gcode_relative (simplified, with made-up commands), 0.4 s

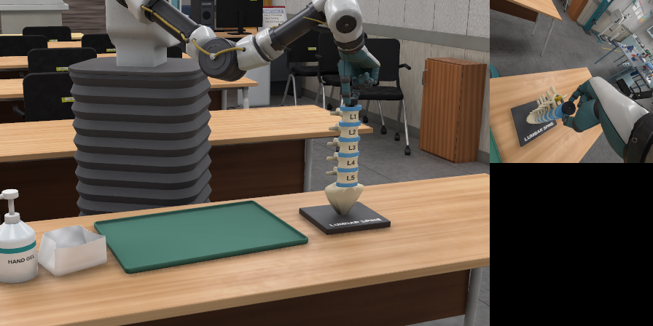R 577 -305 306, 0 0 -100, 36 93 0, 17, tips 15 24 124, 15 69 126, 6 43 74, -10 40 66, -21 39 60. Base. Camera 598 -1902 575, -16 95 -26, 99 17 1

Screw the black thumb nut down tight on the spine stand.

G91 G1 X-0.5 Y-0.1 Z0.3 A0.2 B-0.2 C0.4 S0.0
M100 (thumb) 0.6 7.1 -1.9
M100 (index) 0.6 -7.9 -2.7
M100 (middle) 0.6 -0.2 -2.3
M100 (ring) 0.1 0.1 -2.0
M100 (little) 0.2 0.5 -1.5
